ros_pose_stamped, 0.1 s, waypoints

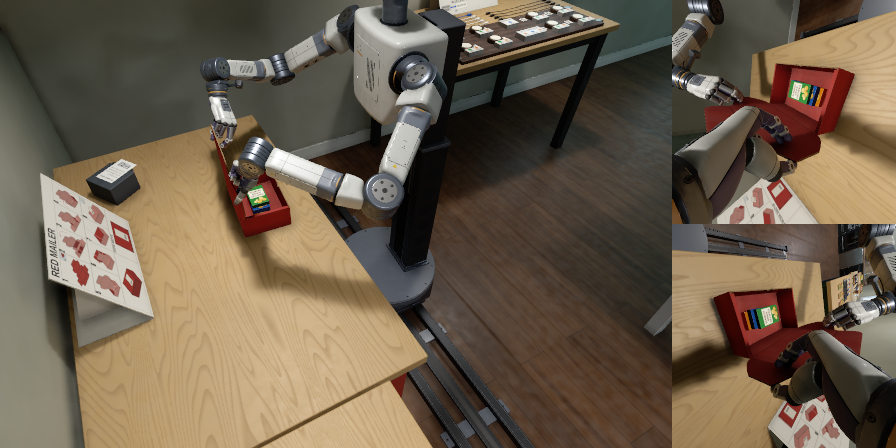R 594 -140 195, 52 6 -85, -39 90 -18, 27, tips 14 23 125, 24 60 126, 7 69 126, -10 40 66, -21 39 60. L 594 155 194, 52 -5 -85, 39 90 18, 29, tips 14 -23 125, 24 -64 125, 7 -69 126, -10 -40 66, -21 -39 59. Base. Camera 699 1155 1041, -26 -66 -71, -92 38 -1
right_pose: {position: {x: 0.5938, y: -0.1397, z: 0.1954}, orientation: {x: -0.220, y: 0.936, z: -0.032, w: 0.272}}
right_gripper: {position: 0.0269}
right_thumb: {thumb_x: 0.0139, thumb_y: 0.0228, thumb_z: 0.1248}
right_index: {index_x: 0.0240, index_y: 0.0604, index_z: 0.1260}
right_middle: {middle_x: 0.0067, middle_y: 0.0689, middle_z: 0.1256}
right_ring: {ring_x: -0.0102, ring_y: 0.0398, ring_z: 0.0660}
right_little: {little_x: -0.0214, little_y: 0.0391, little_z: 0.0595}
left_pose: {position: {x: 0.5939, y: 0.1551, z: 0.1937}, orientation: {x: 0.216, y: 0.938, z: 0.033, w: 0.268}}
left_gripper: {position: 0.0290}
left_thumb: {thumb_x: 0.0137, thumb_y: -0.0229, thumb_z: 0.1248}
left_index: {index_x: 0.0237, index_y: -0.0642, index_z: 0.1255}
left_middle: {middle_x: 0.0068, middle_y: -0.0694, middle_z: 0.1264}
left_ring: {ring_x: -0.0097, ring_y: -0.0398, ring_z: 0.0662}
left_little: {little_x: -0.0215, little_y: -0.0390, little_z: 0.0592}
base: {forward: 0.0000, left: 0.0000, turn_left: 0.000}

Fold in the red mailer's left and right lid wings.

right_pose: {position: {x: 0.5784, y: -0.1344, z: 0.1955}, orientation: {x: -0.122, y: 0.954, z: -0.058, w: 0.266}}
right_gripper: {position: 0.0246}
right_thumb: {thumb_x: 0.0153, thumb_y: 0.0224, thumb_z: 0.1248}
right_index: {index_x: 0.0240, index_y: 0.0514, index_z: 0.1256}
right_middle: {middle_x: 0.0071, middle_y: 0.0691, middle_z: 0.1254}
right_little: {little_x: -0.0209, little_y: 0.0392, little_z: 0.0588}
left_pose: {position: {x: 0.5776, y: 0.1496, z: 0.1932}, orientation: {x: 0.143, y: 0.951, z: 0.052, w: 0.267}}
left_gripper: {position: 0.0260}
left_thumb: {thumb_x: 0.0150, thumb_y: -0.0224, thumb_z: 0.1246}
left_index: {index_x: 0.0238, index_y: -0.0572, index_z: 0.1255}
left_middle: {middle_x: 0.0065, middle_y: -0.0687, middle_z: 0.1255}
left_ring: {ring_x: -0.0098, ring_y: -0.0397, ring_z: 0.0662}
left_little: {little_x: -0.0213, little_y: -0.0390, little_z: 0.0593}
base: {forward: 0.0001, left: -0.0005, turn_left: -0.001}
